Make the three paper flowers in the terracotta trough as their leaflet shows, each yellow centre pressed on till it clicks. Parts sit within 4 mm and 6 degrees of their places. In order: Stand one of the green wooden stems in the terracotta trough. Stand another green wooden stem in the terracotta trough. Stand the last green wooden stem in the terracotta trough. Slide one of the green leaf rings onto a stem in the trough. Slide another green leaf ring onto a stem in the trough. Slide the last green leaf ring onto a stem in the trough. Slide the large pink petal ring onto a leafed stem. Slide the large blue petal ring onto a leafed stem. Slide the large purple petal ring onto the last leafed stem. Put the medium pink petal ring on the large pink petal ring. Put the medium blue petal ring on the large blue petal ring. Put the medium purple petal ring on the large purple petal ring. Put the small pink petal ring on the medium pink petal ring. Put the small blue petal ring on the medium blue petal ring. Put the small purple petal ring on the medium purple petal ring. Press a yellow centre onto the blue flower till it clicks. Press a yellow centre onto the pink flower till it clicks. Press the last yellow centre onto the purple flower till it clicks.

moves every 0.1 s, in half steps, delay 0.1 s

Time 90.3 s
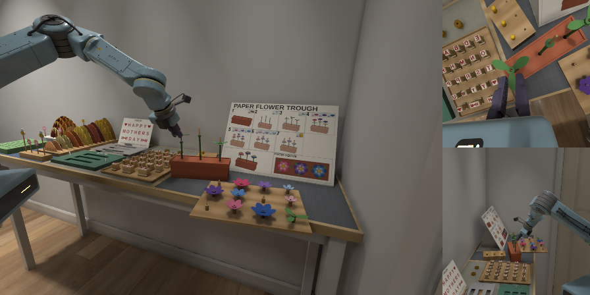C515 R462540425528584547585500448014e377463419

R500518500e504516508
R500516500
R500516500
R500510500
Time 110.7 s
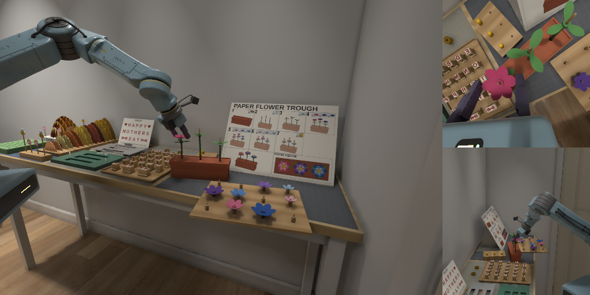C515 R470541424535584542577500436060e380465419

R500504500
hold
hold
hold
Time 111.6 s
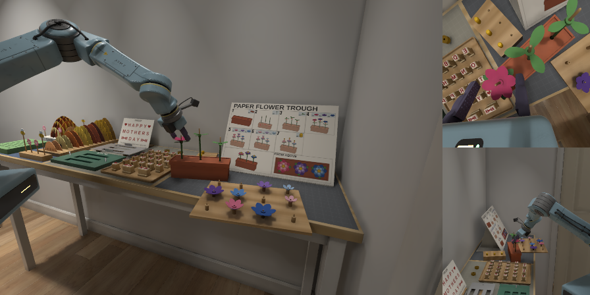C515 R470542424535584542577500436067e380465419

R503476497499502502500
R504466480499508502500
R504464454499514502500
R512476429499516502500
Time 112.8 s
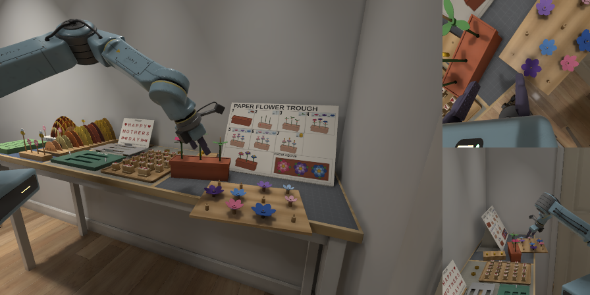C515 R493546386541587528555501416067e407473404

R571536424499516502500e568548455
R572538422499516502500e568552449
R571538424499516502500e563552446
R571536426499516502500e560552440
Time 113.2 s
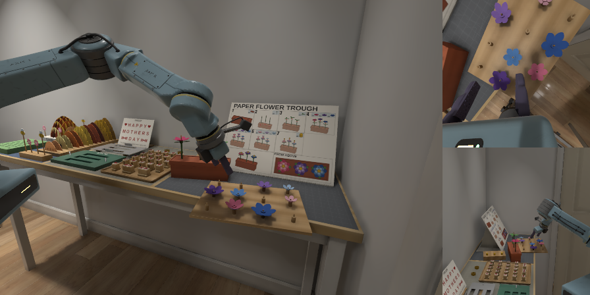C515 R509554369542588522544501410067e422484393

R568534427499516502500e556556438
R562530434499514502500
R552526447500510500500
R535516464500508500500
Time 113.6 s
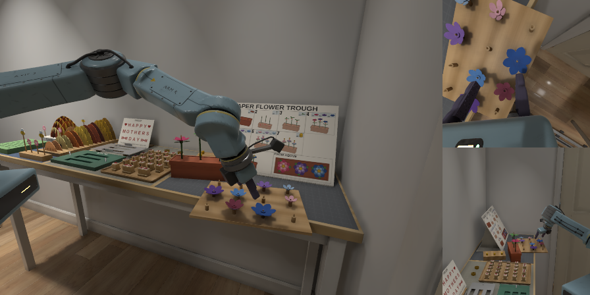C515 R523561354543589516534500406067e432495380

R517508483
R507502495
hold
hold
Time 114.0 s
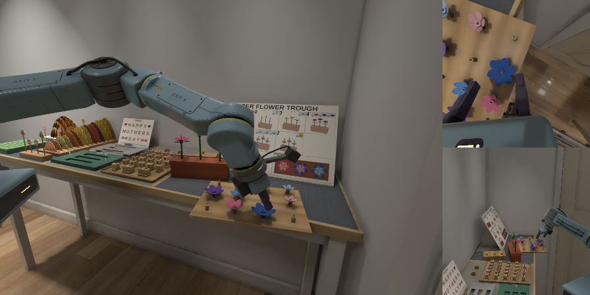C515 R527563351543589515532500405067e434497377

hold
hold
hold
R507512504
R513526506498502499500
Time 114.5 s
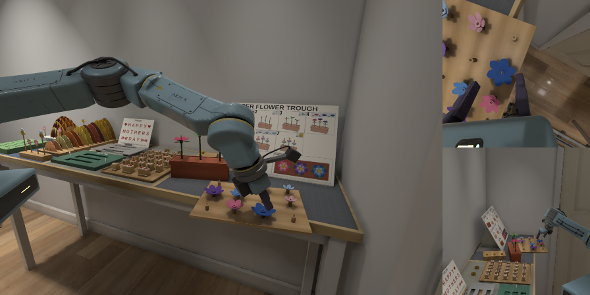C515 R527564351544589515532500405067e434498377

R513534503
R507532504
R502520504
R499510507
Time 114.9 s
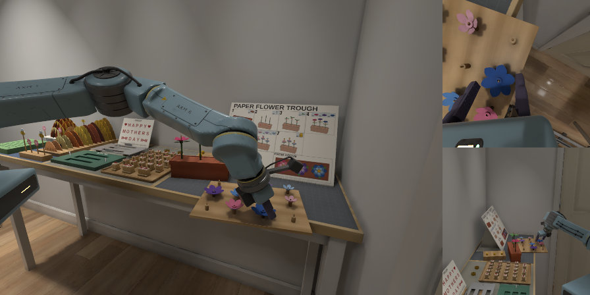C515 R529570352544589514531499405067e435502376

hold
hold
hold
R500500500500500500492
hold
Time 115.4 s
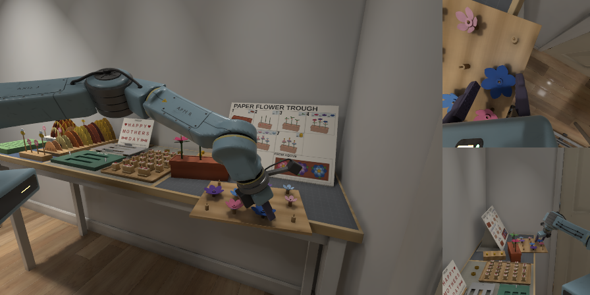C515 R529571352544589514531499405066e435503376

hold
hold
hold
hold
R500488500
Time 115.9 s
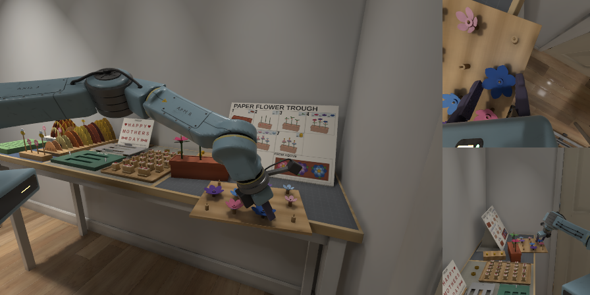C515 R529571352544589514531499405059e435503376

R499476504
R490464518500496500500
R479458535500494500500
R466452557500492500500
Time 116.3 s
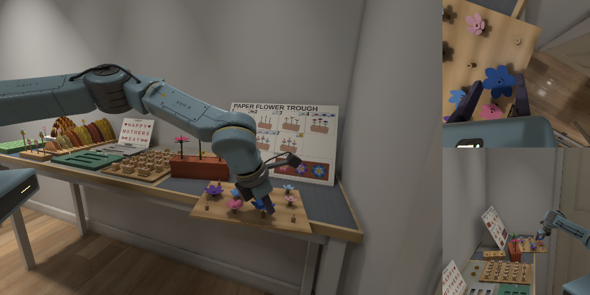C515 R528565355544589515533500405059e433497380

R455452577500490500500
R451452584500490500500
R450452586499490502500e448458563
R450452586499490502500e446460559
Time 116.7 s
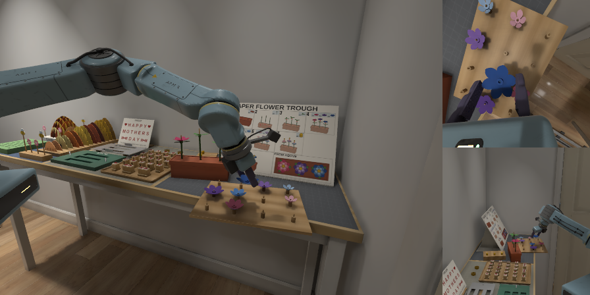C515 R518554371543588518539500408059e423486393

R451452584500490500500e446460554
R451450584500490500500e443460547
R450452586500488500500e443464544
R451452584502490501500
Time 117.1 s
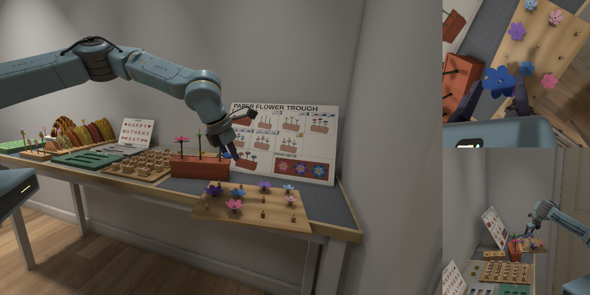C515 R507544390541589521546500411059e410478404

R452454580502490501500
R461464566500492500500
R471472551500494500500
R483484530
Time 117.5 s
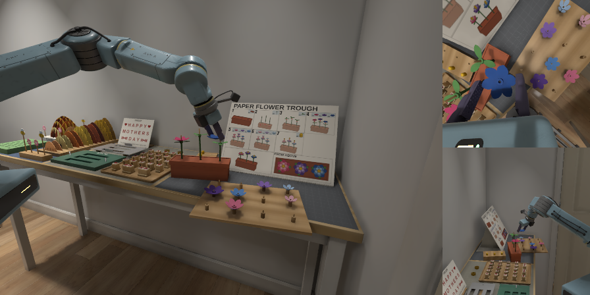C515 R498535406540589524552500415059e400471410

R493492512
R499498504
hold
hold
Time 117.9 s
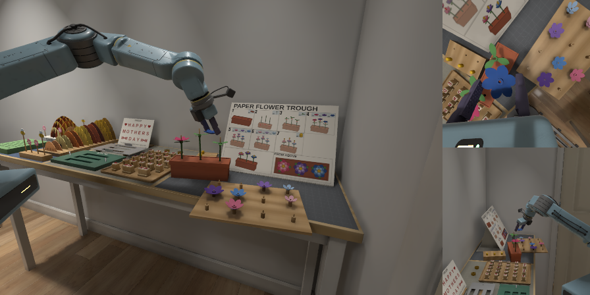C515 R496533409539589525553500415059e399471411

hold
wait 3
R512506517
R525512533500498500500
R528516538
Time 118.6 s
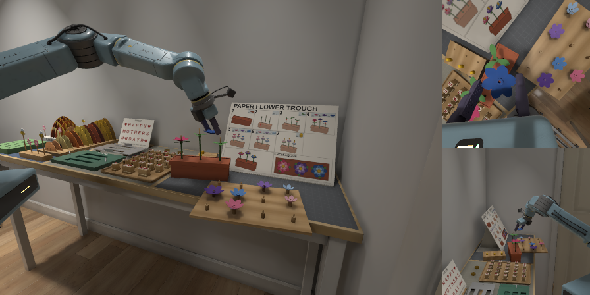C515 R498534411539589525553500415059e401473411

R523512535
R515508526
R510504513
R505506504
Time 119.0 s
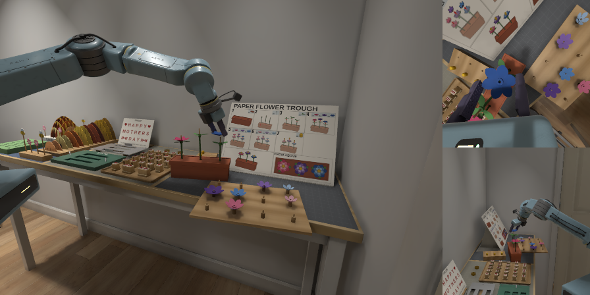C515 R503536417539589525554500416059e404477411

R502512501
R500516500
R500518500
R500520500
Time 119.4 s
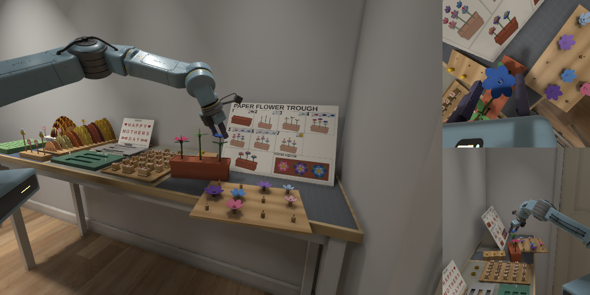C515 R503539418539589525554500416059e404479411

R500520500
R500514500
hold
hold
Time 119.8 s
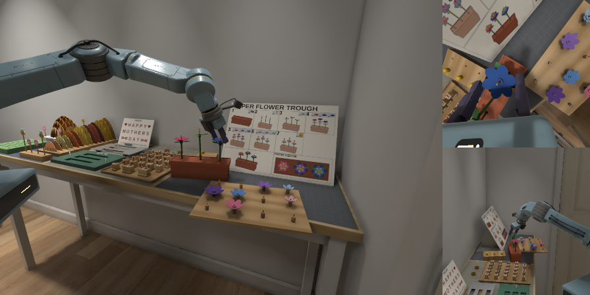C515 R503542418539589525554500416059e405480412

hold
R500500500500500500507
hold
hold
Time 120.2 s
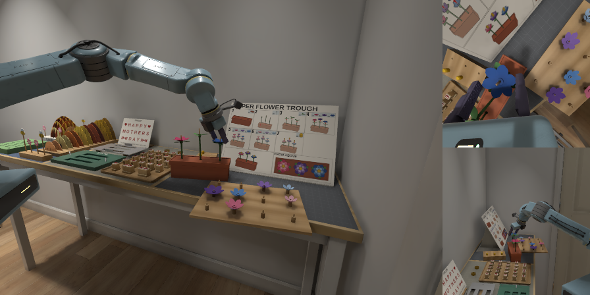C515 R503542418539589525554500416066e405480412

hold
R500492500500502500500
R503480497e494496501
R499468486501504496500
R495462468502508494500
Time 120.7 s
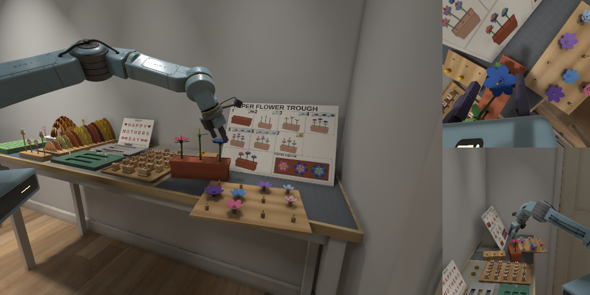C515 R504540417540588525553500415066e403479412

R489468444504512493500
R486488419505514491500
R483516411505514491500
R482538412502514491500e500500500
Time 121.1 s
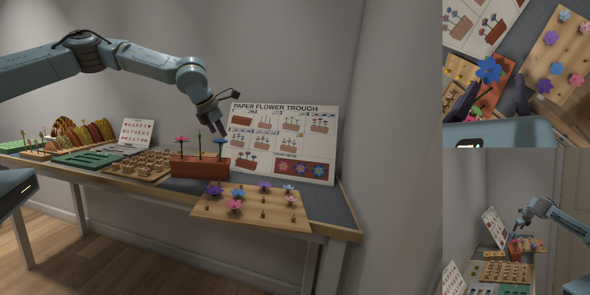C515 R501535404547585524545500411066e400472410

R484558422502514491500e507516504
R486570432504512493500e516526503
R488576439502512494500
R490576443502512494500
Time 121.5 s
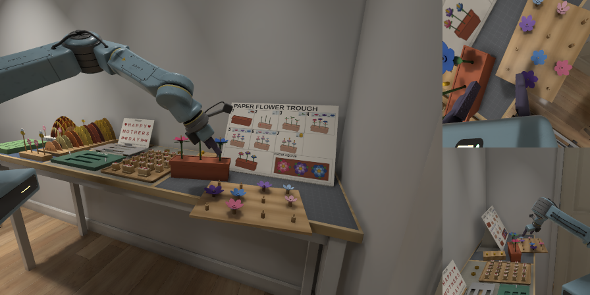C515 R497548387555581521536500407066e403477411

R488568451502510494500
R492552460502508494500
R495536475503504497500
R497518487501502498500
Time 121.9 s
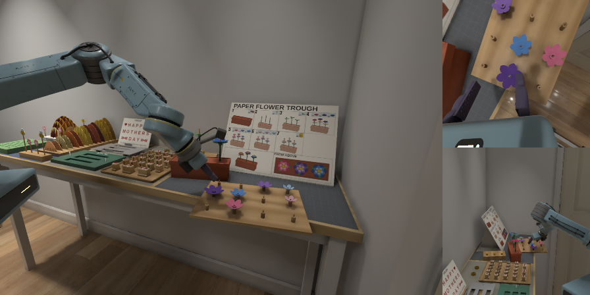C515 R495561378560578518530500404066e408483410

R498508496
hold
hold
hold
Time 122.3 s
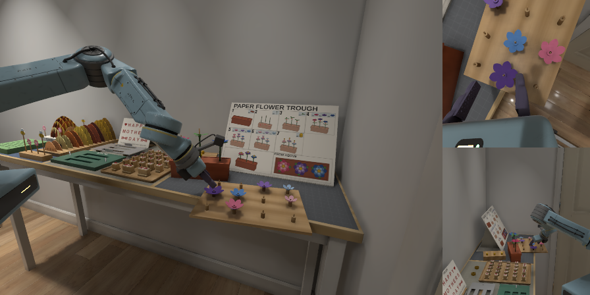C515 R495563377560578518529500404066e408484410

hold
hold
R510512500500500500503
R517526501
R516536500
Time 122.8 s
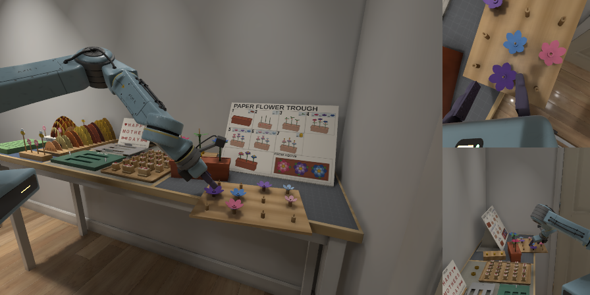C515 R497565377560578518529500404069e410486410

R509532502e512532502
R503520503501500498500
R501510506
R499502504
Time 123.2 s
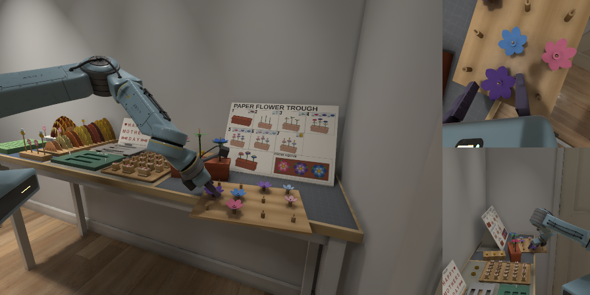C515 R498570377560577518529500404069e411491410

hold
hold
R500500500500500500491
hold
hold
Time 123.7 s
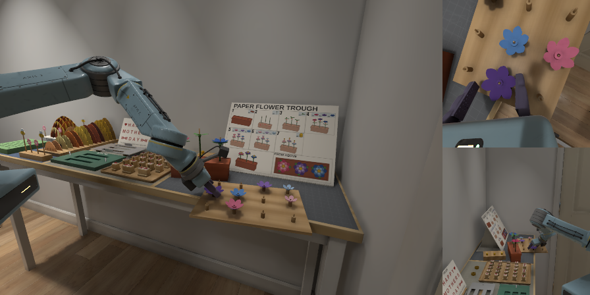C515 R498570378561577518529500404061e411491410

hold
hold
hold
R500488500
R499474502
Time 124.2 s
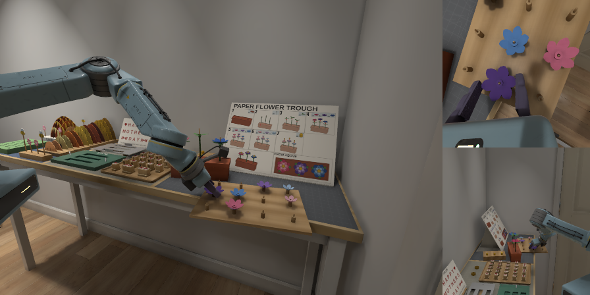C515 R498569378560578518529500404060e411490410

R495456509
R489446517
R480430530500502500500
R473420540500504500500e444444521
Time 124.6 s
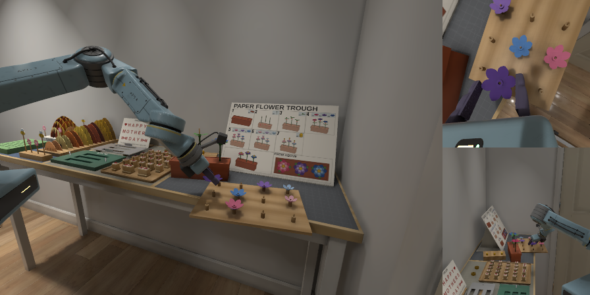C515 R496558381561577518529500404060e405481412

R470414546500504500500e435444522
R469414547500504500500e435444516
R468416549500504500500e432446514
R466422555500504500500
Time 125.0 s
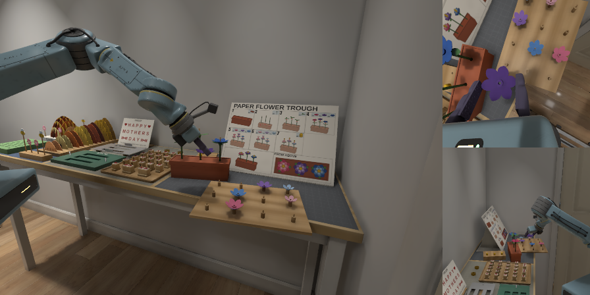C515 R489539391561577517526501403060e391469416

R459434562500504500500
R453448570500504500500
R451466576e425490529
R449480577498504499500
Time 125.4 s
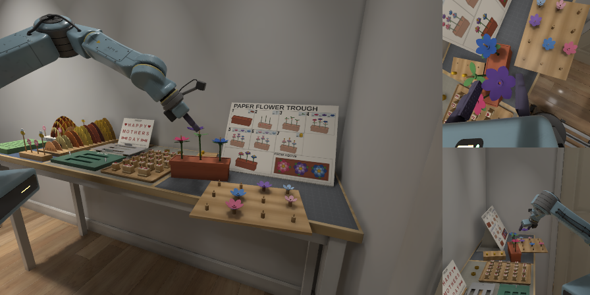C515 R479528406561577515523501403060e374462420

R455494567
R467498550500502500500
R483500527
R491500514
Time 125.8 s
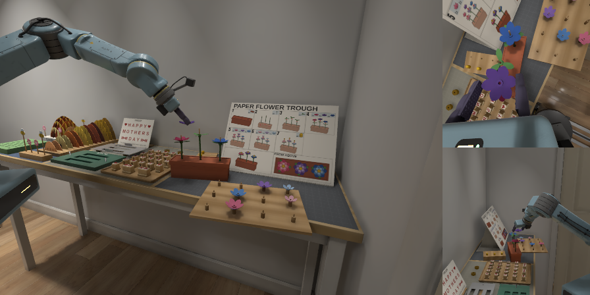C515 R472527417562577513521500402060e364463424

hold
R499502502
hold
hold
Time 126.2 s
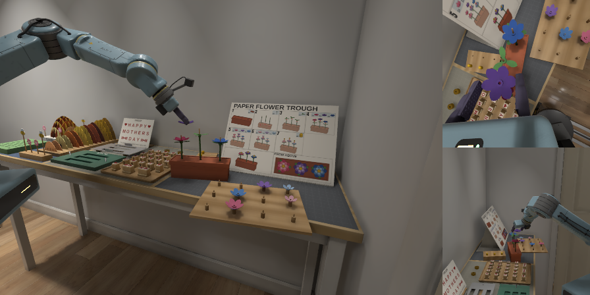C515 R471527418562578513521500402060e364463425

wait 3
R522504502
R540508505
R547512505
R542508506
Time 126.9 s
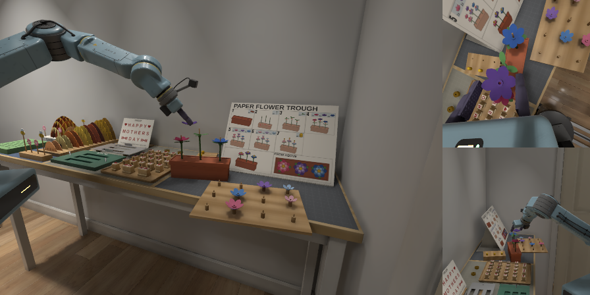C515 R477528418562578513521500402060e370466424

R530504504
R514504501
R504506501
R503510500
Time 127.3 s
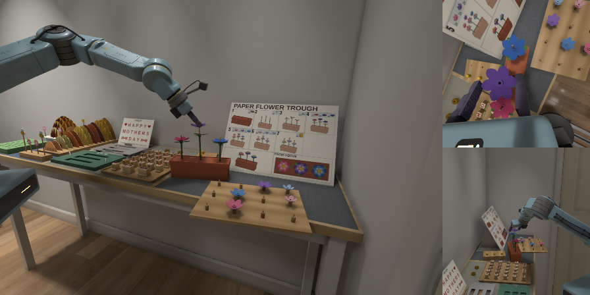C515 R482529419562578513521500402060e374468424

R500516500
R498520499
R500522500e504516508
R500520500
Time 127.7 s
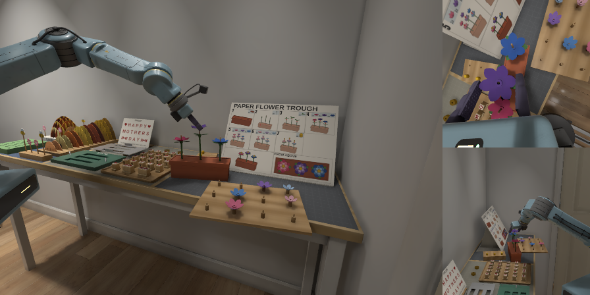C515 R482533419562577513521500402060e375470425

R499512502
R500504500
hold
hold
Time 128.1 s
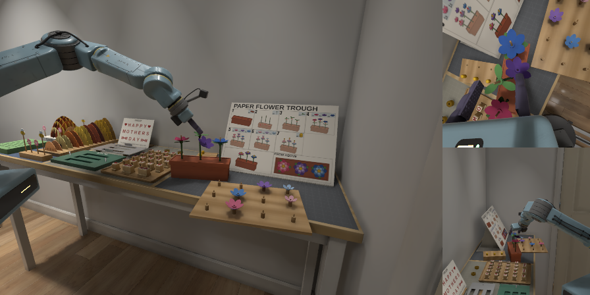C515 R482535419562577513521500402060e375471426

hold
hold
R498478493500502500508
R499460486
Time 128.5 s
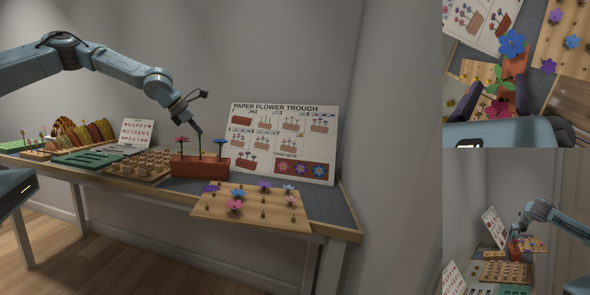C515 R482535419562578513521500402060e375470425

R498466483
R500484484
R500494490
hold
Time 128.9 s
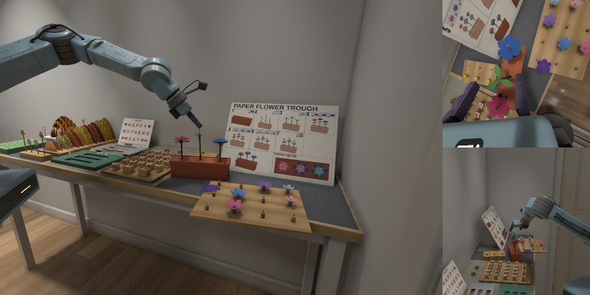C515 R482529416562578513520500402068e374467423

hold
hold
R489500478496492505500
R480502455493486512500
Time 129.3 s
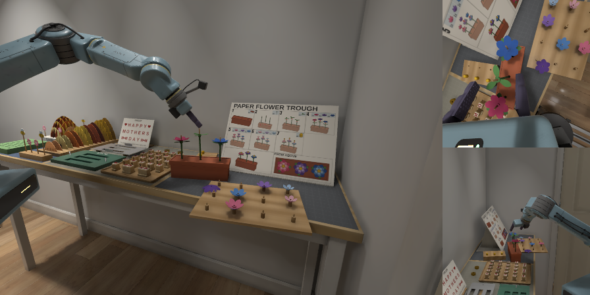C515 R481529414560579513523499403068e374465422

R477506440489482517500
R480516437486478520500
R488526439485476521500e540496476
R501536449484476523500
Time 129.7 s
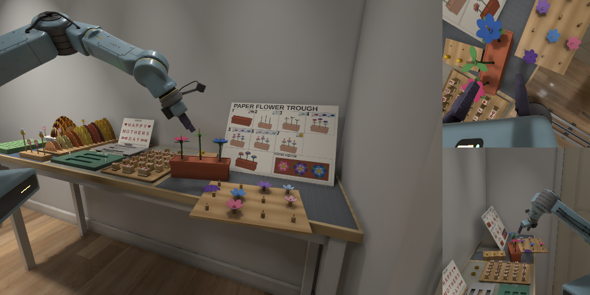C515 R477532401547587514538495408068e380461417

R512548463484476523500
R524556471485476521500
R535566480485476521500
R543574486485476521500
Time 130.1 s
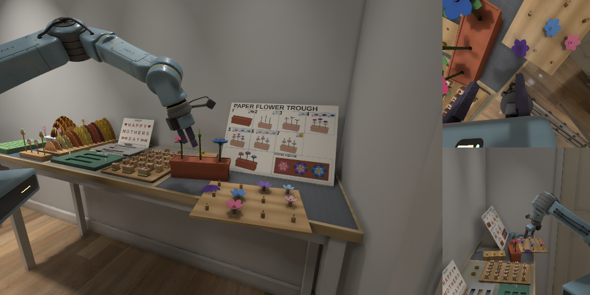C515 R481544394529595511556492417068e394469413

R547576490487476523500
R546574491488476521500
R546574491486476520500
R543570492486478520500
